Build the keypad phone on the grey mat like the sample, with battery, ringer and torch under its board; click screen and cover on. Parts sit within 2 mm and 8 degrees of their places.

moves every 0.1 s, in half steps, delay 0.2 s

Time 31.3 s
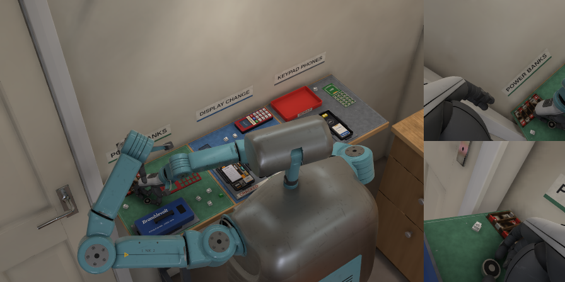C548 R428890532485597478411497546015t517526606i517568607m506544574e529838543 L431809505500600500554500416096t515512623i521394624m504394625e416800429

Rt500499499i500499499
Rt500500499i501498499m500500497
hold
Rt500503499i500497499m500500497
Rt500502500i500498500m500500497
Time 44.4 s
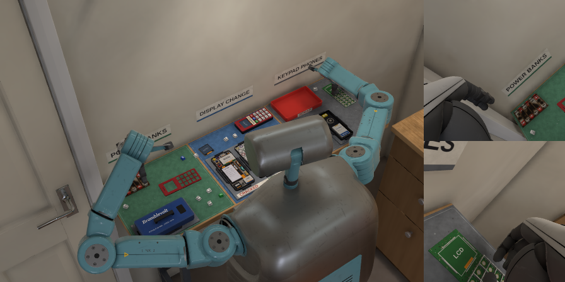C548 R612885657502600502580497559009t517530607i518564608m506543574e622826574 L431809505500600500554500416096t515512623i521394624m504394625e416800429

hold
R500502500
hold
hold
R498504500
R496508499
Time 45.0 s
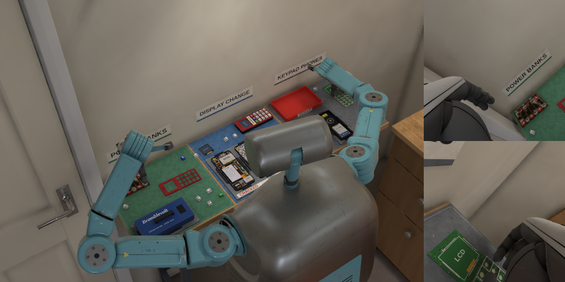C548 R612886658503600502582497557009t517530607i518564608m506543574e618827575 L431809505500600500554500416096t515512623i521394624m504394625e416800429

R496514499
R498518500
R498516500
R500508500
hold
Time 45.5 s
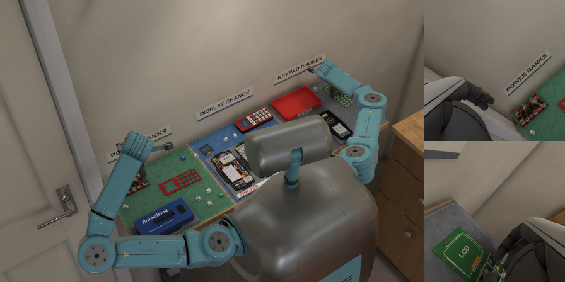C548 R612889658503600502582497557009t517530607i518564608m506543574e617828576 L431809505500600500554500416096t515512623i521394624m504394625e416800429

hold
R500502500t500505499i500495500
hold
hold
Rt500499500i500499500
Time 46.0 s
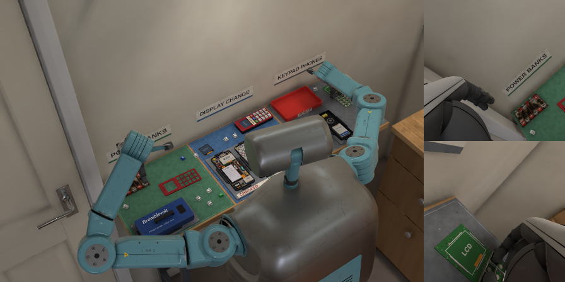C548 R612890658503600502582497557006t517531607i518562608m506543574e617829575 L431809505500600500554500416096t515512623i521394624m504394625e416800429

Rt501501499i501497498m500500498
Rt501502498i501496497m500500497
Rt501503498i501496498m500500497
Rm500500497
Rm500500497
Rm500500497
Rm500500497
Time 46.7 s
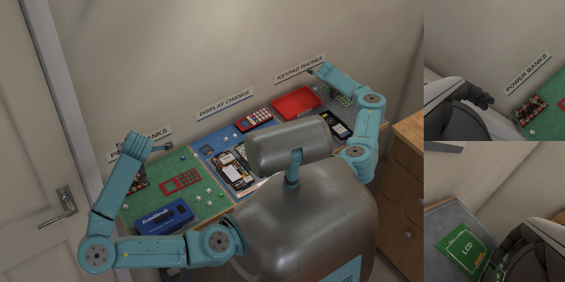C548 R612890658503600502582497557005t518532606i518561608m507543571e617829576 L431809505500600500554500416096t515512623i521394624m504394625e416800429

R500498500
R500496500m500500497
R500492500
R500490500
R500488500m500501499
R500488500
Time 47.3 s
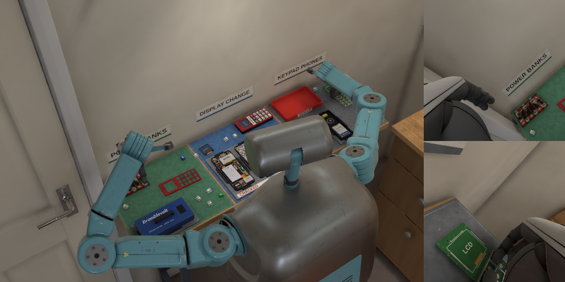C548 R612890658503600502582497557005t518532606i518561608m507543566e617828575 L431809505500600500554500416096t515512623i521394624m504394625e416800429

R500488500
R500492500
R500496500
R500498500
hold
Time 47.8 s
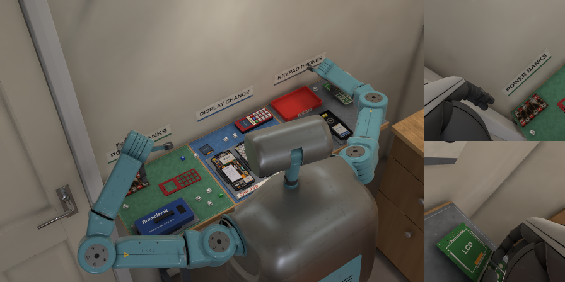C548 R612887658503600502582497557006t518532606i518561608m507544565e618827575 L431809505500600500554500416096t515512623i521394624m504394625e416800429

hold
hold
R500496500
R499490498
R498482491
R499476479
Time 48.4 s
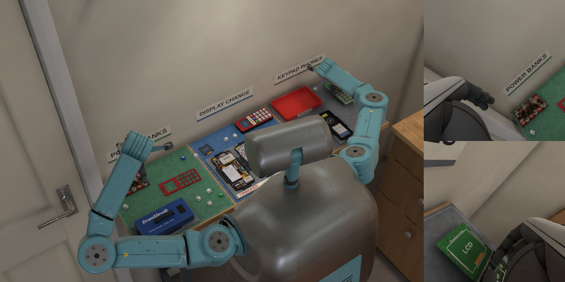C548 R612886658503600502582497557006t518532606i518561608m507544565e618827575 L431809505500600500554500416096t515512623i521394624m504394625e416800429

R498470460
R494470441
R491474421
R490480407
R490488401498502501500
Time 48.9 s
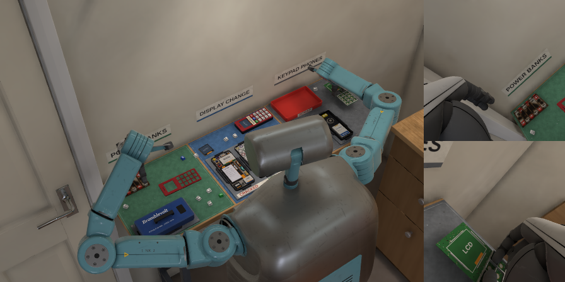C548 R611879648503600502582496557006t518532606i518561608m507544565e627824572 L431809505500600500554500416096t515512623i521394624m504394625e416800429

R490496401
R489504404
R491512413
R492516432
R494516451t499503499i501495498
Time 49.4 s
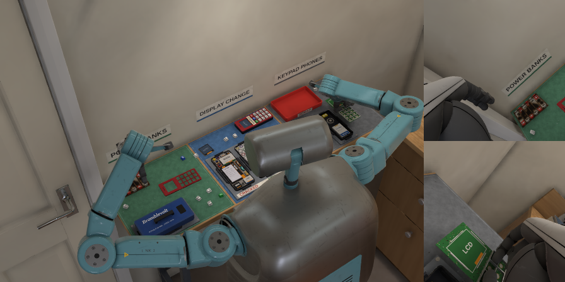C548 R609877623502600503582497556006t518532606i518561608m507544565e642821562 L431809505500600500554500416096t515512623i521394624m504394625e416800429

R497514472
R499512489
hold
hold
hold
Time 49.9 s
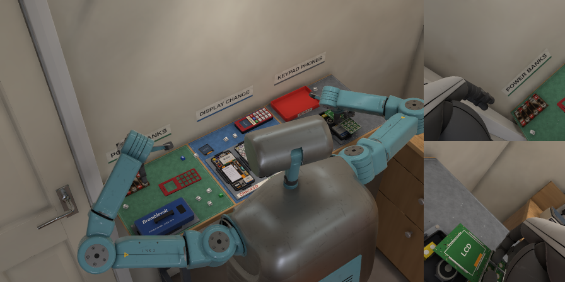C548 R608881614502600502583497556006t517532607i519561608m507544565e645820558 L431809505500600500554500416096t515512623i521394624m504394625e416800429

R494502500500502502500
R485504500500504502500
R477506501497508503500
R473508501497510503500e478502521
R475510502499508504500
R483510502500506502500
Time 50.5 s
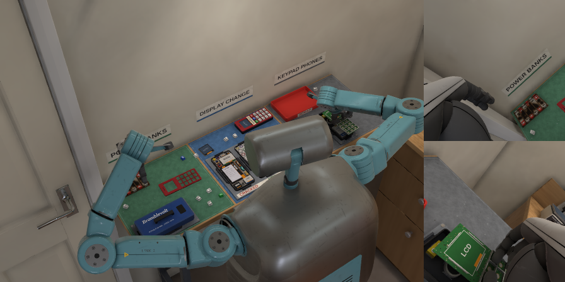C548 R605882614501600500584499554006t517532607i519561608m507544565e643821560 L431809505500600500554500416096t515512623i521394624m504394625e416800429

R492514498
R498512500
R500510500
R500508500
R500506500
